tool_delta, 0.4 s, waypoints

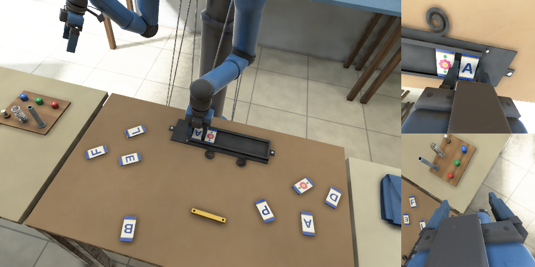R -469 628 890, -39 88 -27, -43 8 90, 94. L 37 824 629, 0 100 0, -97 0 25, 44. Base. Camera 843, 5 80 60, 100 -6 0

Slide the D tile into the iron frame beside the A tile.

L508467480500500503506 B500500500
